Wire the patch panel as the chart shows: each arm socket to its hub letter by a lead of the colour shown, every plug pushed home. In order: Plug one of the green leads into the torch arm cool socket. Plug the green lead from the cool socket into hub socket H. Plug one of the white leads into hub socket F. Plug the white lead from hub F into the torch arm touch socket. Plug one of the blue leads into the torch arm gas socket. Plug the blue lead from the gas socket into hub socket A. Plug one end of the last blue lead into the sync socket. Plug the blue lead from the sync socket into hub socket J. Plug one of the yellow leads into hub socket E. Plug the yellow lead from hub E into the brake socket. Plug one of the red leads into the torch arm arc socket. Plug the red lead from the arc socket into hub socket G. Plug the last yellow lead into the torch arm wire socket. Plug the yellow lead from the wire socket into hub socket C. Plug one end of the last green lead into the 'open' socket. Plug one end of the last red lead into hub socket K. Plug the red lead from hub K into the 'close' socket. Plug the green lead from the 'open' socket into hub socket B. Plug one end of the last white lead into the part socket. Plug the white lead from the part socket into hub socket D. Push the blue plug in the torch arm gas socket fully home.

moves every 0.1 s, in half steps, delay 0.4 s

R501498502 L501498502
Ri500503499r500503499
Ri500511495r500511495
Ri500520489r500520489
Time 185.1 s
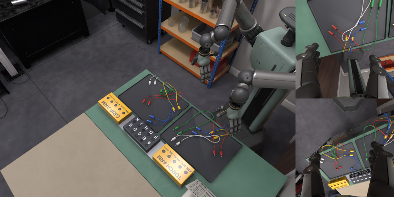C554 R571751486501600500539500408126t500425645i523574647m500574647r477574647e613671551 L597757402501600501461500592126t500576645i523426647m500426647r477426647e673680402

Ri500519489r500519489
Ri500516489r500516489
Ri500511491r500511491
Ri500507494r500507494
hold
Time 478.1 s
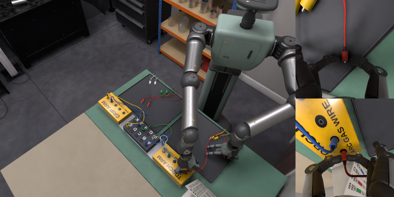C554 R544802349513597481593494535008t500485628i523578645m500511631r477579645e548715434 L604814375497600500594503467023t500521629i523398629m500480631r477398629e668713399

R502498507e485494503 L501516502503500505500
hold
hold
Rt500519488m500471477 L501510504t500497501m500502500
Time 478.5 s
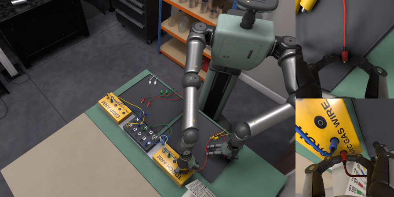C554 R544802349513597481593494535008t500485628i523578645m500511631r477579645e547715435 L604814375497600500594503466023t500521629i523398629m500480631r477398629e668713399

Rt500512492i500506497m500480485r500506497 L501508504t500494500m500505500
Rt500499499i500517491m500499495r500516490 L499508504t500495500m500505500
Rt500489501i500519488m500514499r500517489 Lt500495500m500505500
Rt500486502i500515490m500516500r500514490 Lt500497500m500505500
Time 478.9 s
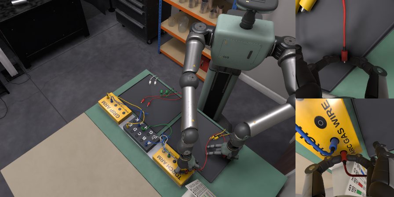C554 R544802349513597481593494535008t500485629i523578645m500510631r477579645e545714435 L604814375497600500594502467023t500521629i523398629m500480631r477398629e669713399

Rt500487502i500511492m500516501r500515488 Lt500503501m500505500
Rt500494501m500507501r500513489 L503498503t500497497i500502502m500510494r500502502
Rt500498500m500501501r500510491 Lt500490493i500504504m500520486r500505504
Rt500500499 Lt500484488i500506505m500525479r500506505
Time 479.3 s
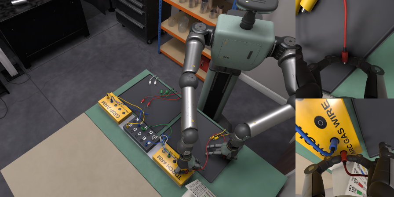C554 R544802349513597481593494535019t500480629i523594636m500517629r477593636e545714435 L604815375496600501594504466012t500515628i523398629m500486631r477398629e669713399

Rm500499500r500502498 Lt500487492i500506505m500520486r500506505
Ri500502498r500500499 Lt500489495i500506505m500516491r500506505
Rr500499501 Lt500493497i500507505m500511495r500507505
R504498511r500498502 Li500507505r500507504
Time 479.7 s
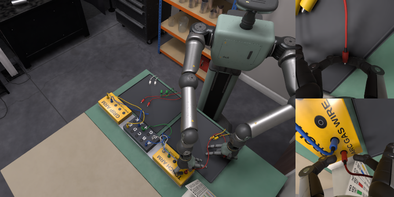C554 R544802349513597481593494535037t500472629i523601630m500527631r477607625e545714435 L604815375495600502594505466007t500514627i523400631m500489629r477401632e670713399

R503498513r500499502 Lt500492496i500507504m500513493r500507504
Rr500498503 Lt500490494i500507504m500516490r500507504
Rr500497503 Lt500488493i500507504m500519488r500507504
Lt500486492i500507504m500521486r500507504
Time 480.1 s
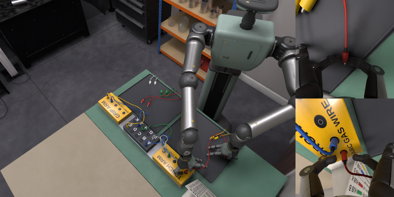C554 R544802349513597481593494535036t500472629i523601631m500526631r477606625e544714435 L604815375495600502594505466008t500514628i523407637m500489630r477408637e670713399

Lt500485490i500507504m500524483r500507504
Lt500484489i500507504m500526480r500507504
R502496509 L504500501i500507504m500526481r500507504
R501492513 L504494501i500507504r500507504
